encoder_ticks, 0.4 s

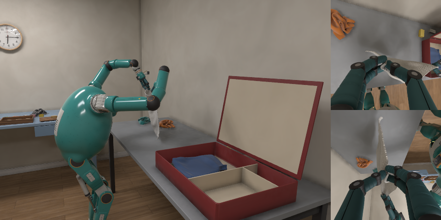R joints 90 65 -26 98 116 -96 -116, 467 -137 379, 1 61 -79, -100 1 0, 0, tips 0 -6 143, 12 7 145, -12 7 145. L joints 155 69 -103 107 117 -64 158, 487 75 409, 41 -28 -87, -5 -96 29, 0, tips 0 5 142, 12 -6 144, -12 -7 145. Torso joints 436. Base. Camera -251 -1803 608, 42 89 -18, 90 -43 0
3072,2790,1757,3161,3370,953,723,0,0,-6,143,12,7,145,-12,7,145,3810,2830,876,3269,3377,1318,3843,0,0,5,142,12,-6,144,-12,-7,145,436,0,0,2048

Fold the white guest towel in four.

3108,2786,1744,3140,3367,916,730,0,0,12,131,12,-9,137,-12,-9,137,3806,2812,874,3228,3416,1280,3866,0,0,-13,131,12,10,136,-12,9,137,436,0,0,2048
